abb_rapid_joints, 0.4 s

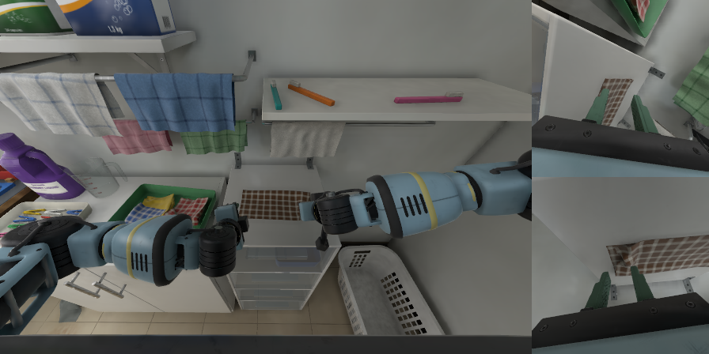R joints 112 36 -118 121 35 -70 97, 507 -148 934, 66 0 -75, -8 99 -8, 35. L joints 80 32 -92 126 7 -93 13, 475 90 941, 81 -1 -58, 57 19 80, 39. Torso joints 473. Base. Head 0 43. Camera 151 0 1398, 73 0 -68, 0 -100 0
T_ROB_R: MoveAbsJ [111.9,35.6,-118.3,120.8,35.0,-70.1,97.3], vmax, fine, tool0;
T_ROB_R: g_MoveTo 34.9;
T_ROB_L: MoveAbsJ [80.5,31.5,-92.4,125.7,7.1,-93.3,13.5], vmax, fine, tool0;
T_ROB_L: g_MoveTo 38.6;
Set_torso [472.8];
Set_base [0.0,0.0,0.0];
Set_head [0.0,42.9];

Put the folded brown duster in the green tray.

T_ROB_R: MoveAbsJ [115.9,38.5,-122.1,126.1,29.3,-71.9,94.0], vmax, fine, tool0;
T_ROB_L: MoveAbsJ [79.3,28.0,-85.1,124.4,13.7,-99.6,19.7], vmax, fine, tool0;
T_ROB_L: g_MoveTo 44.8;
Set_base [0.0,0.1,0.0];
Set_head [-0.1,42.9];
